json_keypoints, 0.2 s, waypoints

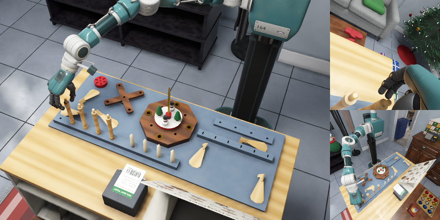R 658 -599 960, -1 -1 -100, 94 -35 0, 32, tips 15 23 125, 24 70 126, 7 70 126, -9 40 66, -22 39 60. Base. Camera 1282 65 1948, -58 -25 -78, -40 92 1
{"arm": {"points": [658.7, -598.0, 1080.1, 633.6, -590.5, 960.2, 682.0, -608.4, 960.0], "thumb": [14.9, 23.4, 124.5], "index": [24.0, 69.8, 125.8], "middle": [6.6, 70.2, 125.5], "ring": [-9.4, 39.8, 65.5], "little": [-21.6, 38.8, 59.6]}, "base": [0.0, 0.0, 0.000]}

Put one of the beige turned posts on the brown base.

{"arm": {"points": [658.8, -598.0, 1079.8, 639.3, -592.5, 959.8, 676.7, -606.3, 959.7], "thumb": [14.9, 29.4, 124.5], "index": [24.0, 62.9, 125.8], "middle": [6.6, 64.3, 125.5], "ring": [-9.4, 40.0, 65.2], "little": [-21.5, 38.8, 59.6]}, "base": [-0.1, 0.1, 0.000]}
